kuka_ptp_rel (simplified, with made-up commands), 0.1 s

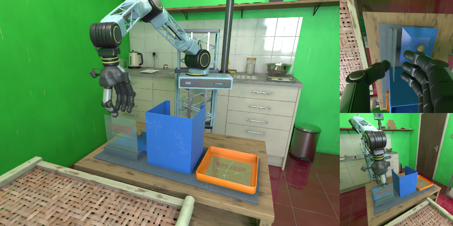R joints 43 52 37 71 -30 74 -168, 782 -311 219, -12 4 -99, -95 30 13, 28, tips 0 -27 176, 30 25 178, 0 24 178, -30 23 178. Torso joints 502. Camera 1532 -20 470, -94 -11 -33, -12 99 0

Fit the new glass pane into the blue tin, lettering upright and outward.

PTP_REL {A1 -0.03, A2 0.54, A3 -0.23, A4 0.17, A5 -0.23, A6 -0.69, A7 0.05}
GRIP(19.4)
SET_thumb({thumb_x 0.0, thumb_y 2.4, thumb_z 0.0})
SET_index({index_x 0.0, index_y -1.8, index_z 0.0})
SET_middle({middle_x 0.0, middle_y -2.6, middle_z 0.0})
SET_ring({ring_x 0.0, ring_y -2.2, ring_z 0.0})
